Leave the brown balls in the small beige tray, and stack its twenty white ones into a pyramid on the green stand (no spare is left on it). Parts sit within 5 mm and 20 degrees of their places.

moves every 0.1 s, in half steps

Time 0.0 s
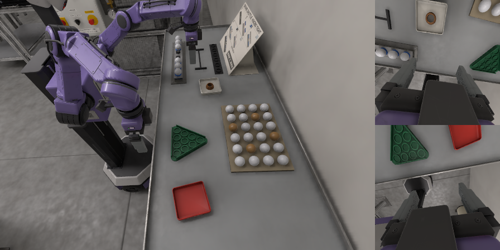C553 R455624335500600500502500400094e396570395 L497626450500600500502500400094e422592483

hold
R500494500 L500494500
R500482500e500482500 L500482500e500482500
R500464500e500464500 L500464500e500464500
R498446501e500448500 L500446500e500450500
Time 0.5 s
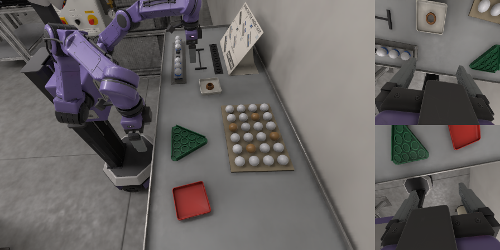C553 R455622335500600500502500400094e396568394 L497624450500600500502500400094e423590483

R498434501e497442497 L498432501e503450497
R498434501e497442497 L498434501e503450497
R500440500e499444498 L500440500e501448497
R500444500e500444500 L502444499e502446499
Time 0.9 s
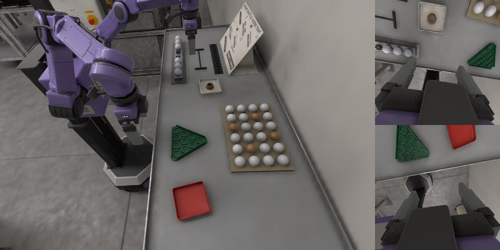C553 R455611335500600500502500400094e395558394 L497613450500600500502500400094e423581482

R500450500e503444501 L502450499e499440503
R500462500e503452503 L500464500e495442504
R500480500
hold
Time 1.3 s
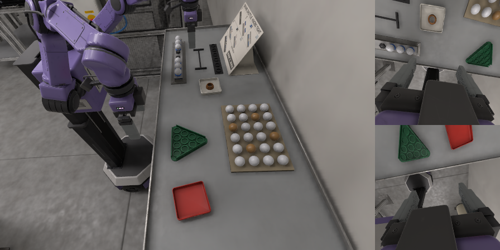C553 R455605335500600500502500400094e396550395 L497606450500600500502500400094e423572483

hold
hold
hold
Re484490483
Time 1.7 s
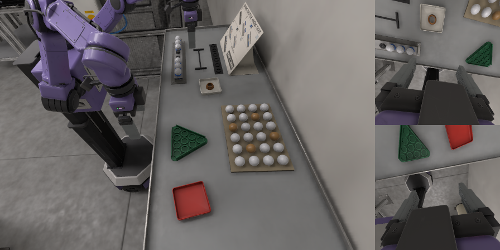C553 R455605335500600500502500400094e396550395 L497606450500600500502500400094e422572483

Re473484473
hold
hold
hold
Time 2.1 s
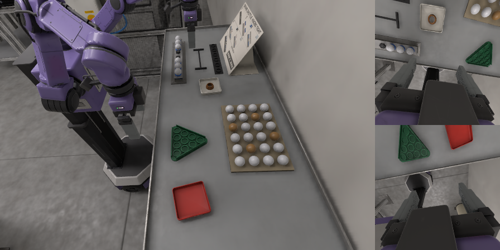C553 R455605335500600500502500400094e392548391 L497606450500600500502500400094e422572483

hold
hold
B502500497
B507500488
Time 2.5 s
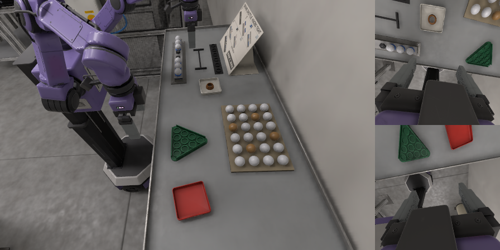C553 R455605335500600500502500400094e393548391 L497606450500600500502500400094e423572483

B514500476
R503502497 L505502496 B521499463
B527499452
L504502494 B533498443
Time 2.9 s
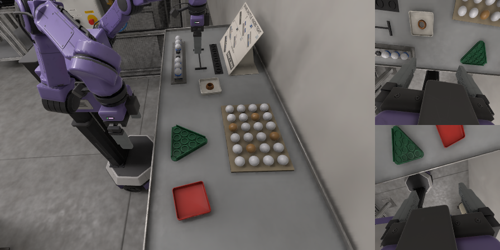C553 R452604325500600500492500400094e396548387 L506606436500600500492500400094e435572475

R500502496 L500500496 B537498436
B541497429
B544497424
L500500496 B546497421
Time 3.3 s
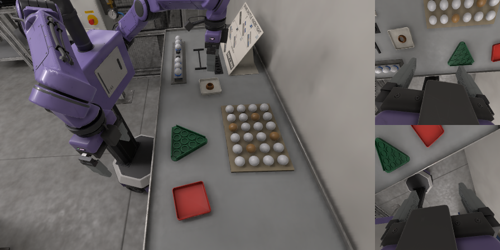C553 R444604306500600500472500404094e401548378 L519606403500600500472500404094e457572456

B547497420
B547496420
R497500499 B545497423
B541497429
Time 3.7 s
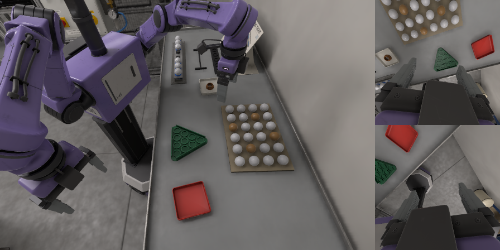C553 R430605285500600500451500413094e405548366 L526607362500600500451500413094e478573428

B538497435
B533498442
R499498503 B528498454
L500498504 B521499464
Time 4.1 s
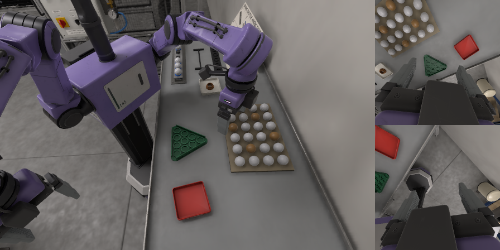C553 R417605273500600500436500423094e406548357 L524606332500600500436500423094e489573406

L501498506 B515499475
B508499487
R501496506 L500496509
hold
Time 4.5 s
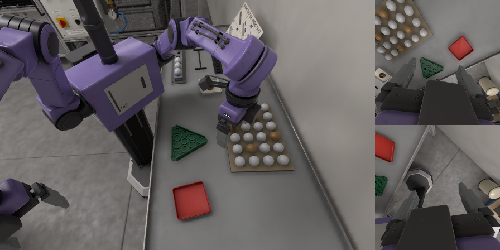C553 R413605270500600500433500426094e406548354 L523606324500600500433500426094e491572400

R502498504 L500498504
hold
hold
B500500500
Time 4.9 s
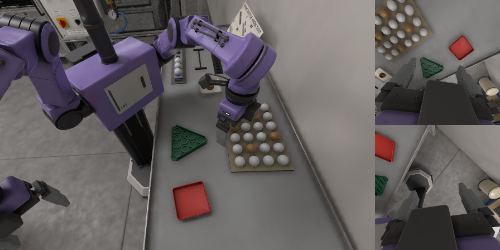C553 R413605270500600500433500426094e406548354 L523606325500600500433500426094e491572400

L507506506500498500500
L522518516503494501500
L547540532505490502500e529496522
L572566549509484500500e548496534
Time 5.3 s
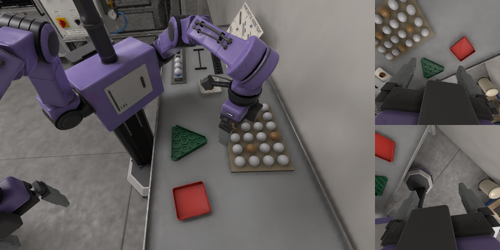C553 R413605270500600500433500426094e406548354 L526609327500600501435501424094e493571401

L589594568512482501500e561496550
L594616585512482501500e571496563
L590634600511486500500e579500575
L577644610508494499500e582504586
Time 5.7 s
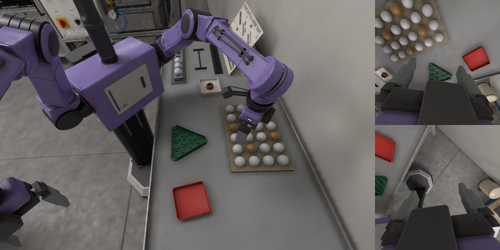C553 R414605270500600500433500426094e406548354 L541626339498600508443505418094e504571410

L558650612505502498500e580510594
L536646607502508499500e576516598
L511638595497514499500e569522597
L492622582493520499500e559526594
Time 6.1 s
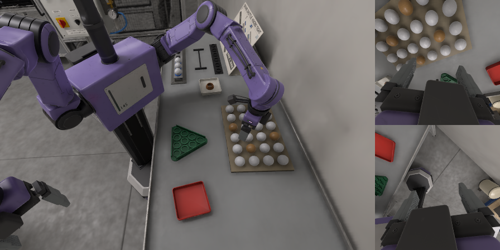C553 R414605270500600500433500426094e406548354 L549651357499600510441507420094e517573426

L478602564488522499500e548526588
L470580546487522499500e537524575
L468558532487518499500e526520559
L473536518489514500500e518516540
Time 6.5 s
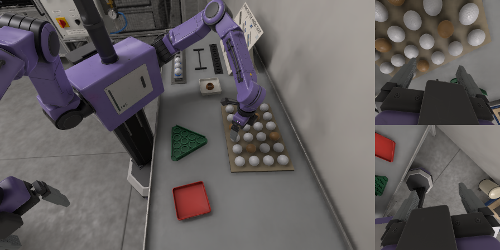C553 R414605271500600500433500426094e406548354 L545665366500600503432502427094e524577439

L484520509
hold
hold
hold
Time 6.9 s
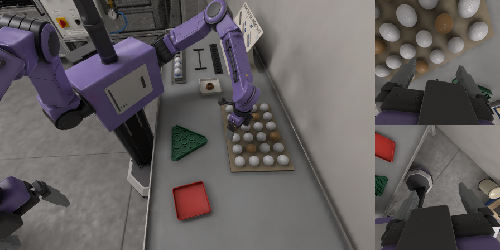C553 R414605270500600500433500426094e406548354 L543668367500600500429500429094e525578442

L501532502501500502460
L501564502501500502460
L501580502501500502470
L500572500
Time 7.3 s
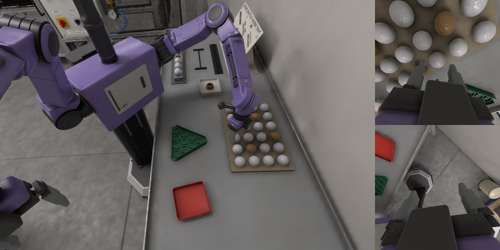C553 R413605271500600500433500426094e406548354 L543676368499600500429500429053e526581439

L500550500
L498530501
L498516501
L500508500499500498460
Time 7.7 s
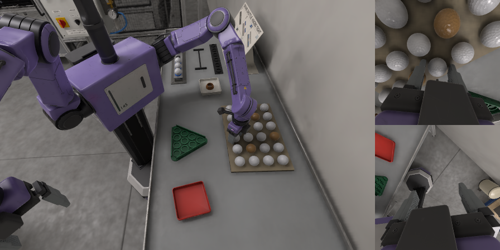C553 R414605270500600500433500426094e406548354 L543682367499600500429500429053e527584437

L500502500500500500460
L500500500500500500490
L500498500500500500490
L500494500500500500490e503502507
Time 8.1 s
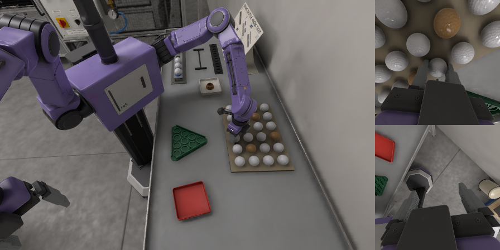C553 R414605270500600500433500426094e406548354 L543682367500600500429500429041e527584437

L500470500
L496442500
L475418493500504500500
L447412488500508500500
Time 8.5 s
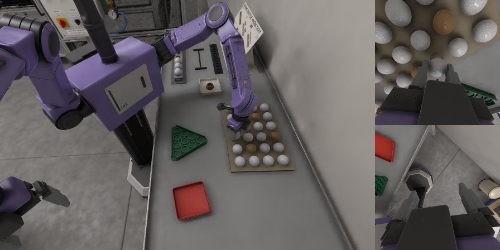C553 R414605270500600500433500426094e406548354 L541673367500600500429500430041e526581440

L410432479500512500500e472456501
L381458474500512500500e471462484
L364484468500512500500e470468467
L359496468500512500500e467470455
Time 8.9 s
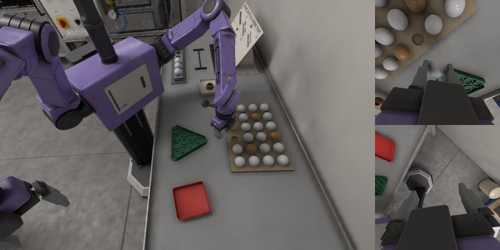C553 R413605270500600500433500426094e406548354 L522666363500600500424500435041e521574438

L357504467501514502500e465474445
L357504467501514502500e461478441
L357506467501512502500e457480436
L357506467500512500500e453482433
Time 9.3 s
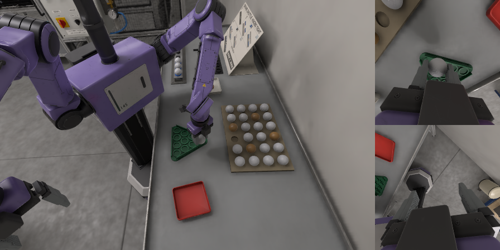C553 R414605270500600500433500426094e406548354 L502667358500600501420501440041e515569429

L359508468498512501500
L369508470499512503500
L391508476499510503500
L418506482499508503500
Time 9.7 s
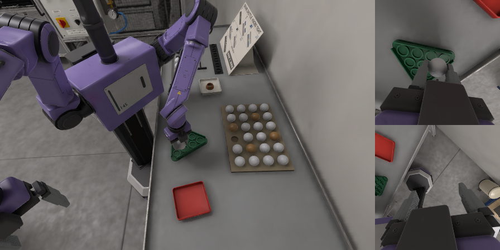C553 R413605270500600500433500426094e406548354 L479669352500600500416500446041e506567418

L449504488
L476502495500504500500
L490500498500502500500
hold
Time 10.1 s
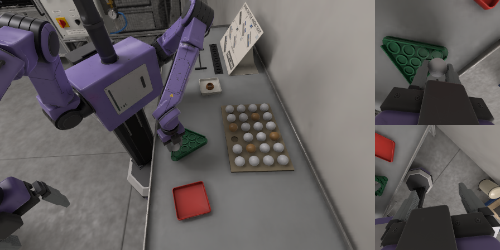C553 R414605270500600500433500426094e406548354 L474669351500600500415500448041e503567414

L500500500
hold
L501514502
L502540504e506520484
L502560504
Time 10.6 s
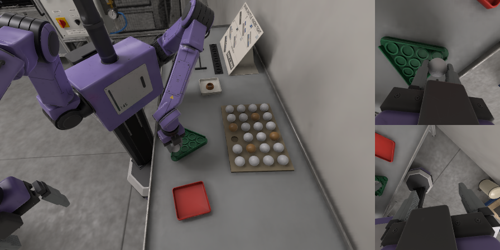C553 R413605270500600500433500426094e406548354 L474671351500600500415500448041e503568413

L501562502
L500550500
L500532500
L500518500
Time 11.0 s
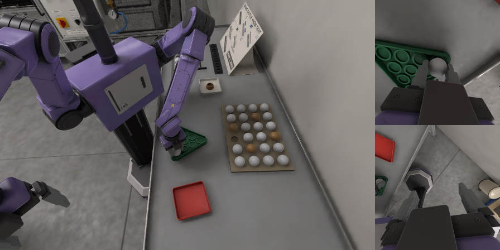C553 R414605270500600500433500426094e406548354 L474680351500600500415500448041e503572409

L501508502
L500504500500502500511
L500502500
hold
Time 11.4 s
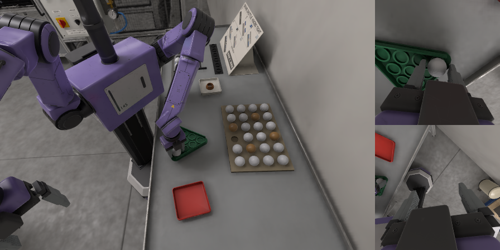C553 R414605270500600500433500426094e406548354 L474681352500600500414500448052e503572409

hold
L500486500
L501460502
L516436502500498500500e512476538
L542428501500496500500e525478552
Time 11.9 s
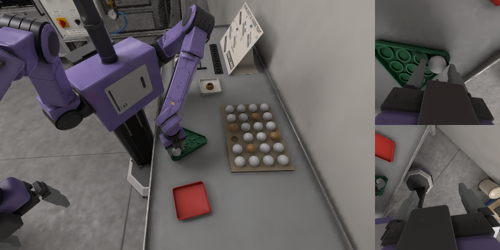C553 R413605270500600500433500426094e406548354 L475676351500600500414500448052e503570411

L578440503500494500500
L608466503
L630490502500494500500
L639506502500494500500e553530540
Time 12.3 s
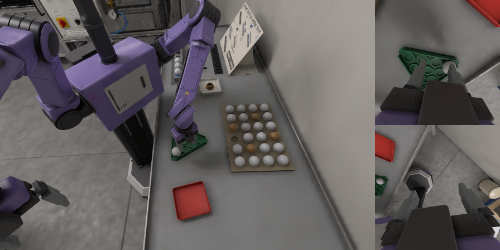C553 R413605271500600500433500426094e406548354 L490669352500600500416500446052e510570420

L639512504500494500500e551536537
L639514504500494500500e549540533
L639514504e543540527
L641512503499494498500e537540521
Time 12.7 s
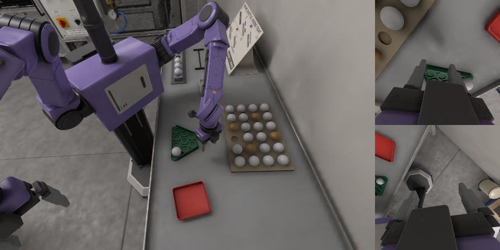C553 R413605270500600500433500426094e406548354 L512671352499600500418499443052e518576426

L639512504501494497500e533540516
L633512505501494497500
L615510504
L593508503499494498500
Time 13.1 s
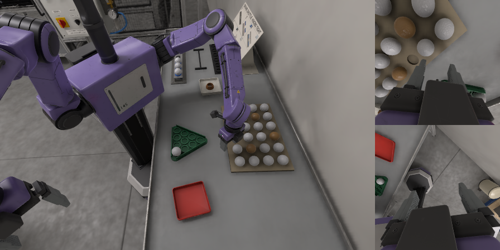C553 R414605270500600500433500426094e406548354 L532673353499600500419500441052e524582428

L564504500
L535502500
hold
L503500501500500500500
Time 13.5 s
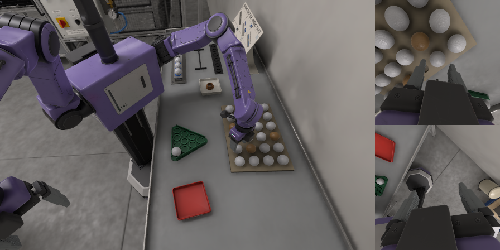C553 R414605270500600500433500426094e406548354 L542673353500600500421500439052e525585428

L500500500
hold
L500504500
L499522498
L499540498
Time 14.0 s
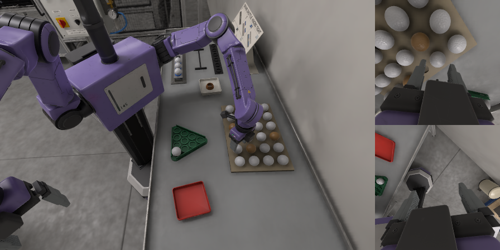C553 R414605270500600500433500426094e406548354 L543674353500600500421500439052e525585428

L499548498
L500544500e507522495
L498532501
L498520501
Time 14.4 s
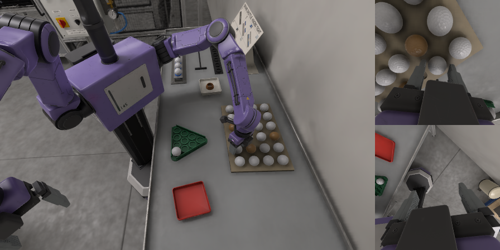C553 R414605270500600500433500426094e406548354 L542682353500600500421500439052e526589426

L498510501
L500506500500500500460
L500502500500500500460
L500498500500500500460
